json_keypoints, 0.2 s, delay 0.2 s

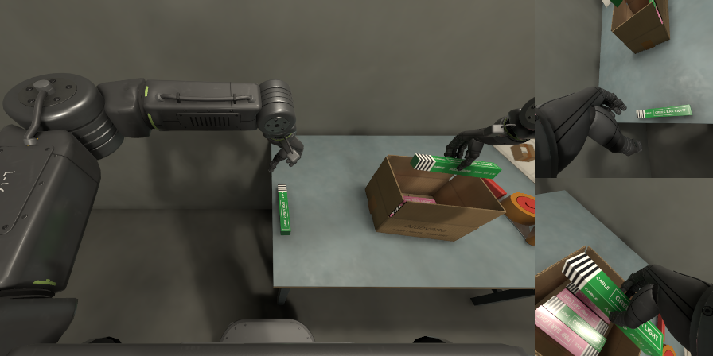R 514 -516 257, -19 3 -98, 98 -6 -19, 28, tips 13 16 105, 18 57 105, 3 56 105, -11 54 102, -23 52 92. L 490 -40 267, 1 32 -95, -59 77 25, 56, tips 12 -5 105, 17 -73 106, 4 -74 105, -11 -74 102, -23 -75 91. Base. Head 0 50. Camera 131 -3 644, 64 0 -77, 0 -100 0
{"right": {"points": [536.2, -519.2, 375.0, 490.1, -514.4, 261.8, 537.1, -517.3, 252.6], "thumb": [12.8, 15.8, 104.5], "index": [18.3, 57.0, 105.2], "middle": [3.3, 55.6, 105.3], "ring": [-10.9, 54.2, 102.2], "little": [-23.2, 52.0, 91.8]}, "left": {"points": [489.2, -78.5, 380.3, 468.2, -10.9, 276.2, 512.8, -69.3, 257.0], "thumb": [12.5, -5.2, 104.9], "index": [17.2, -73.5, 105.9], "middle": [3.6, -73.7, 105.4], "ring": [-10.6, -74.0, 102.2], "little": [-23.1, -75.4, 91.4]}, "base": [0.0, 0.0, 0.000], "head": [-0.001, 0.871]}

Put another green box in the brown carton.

{"right": {"points": [536.4, -510.7, 369.9, 496.1, -506.8, 255.7, 528.8, -507.4, 249.0], "thumb": [14.8, 31.8, 101.5], "index": [18.0, 50.0, 103.4], "middle": [3.4, 50.3, 103.5], "ring": [-10.4, 52.4, 102.0]}, "left": {"points": [489.0, -78.8, 380.4, 468.0, -11.3, 276.3, 512.5, -69.6, 257.1], "thumb": [12.5, -5.1, 104.9], "index": [17.1, -73.7, 105.9], "middle": [3.6, -74.1, 105.4], "ring": [-10.6, -74.2, 102.2], "little": [-23.0, -75.2, 91.0]}, "base": [-0.1, 0.0, 0.000]}
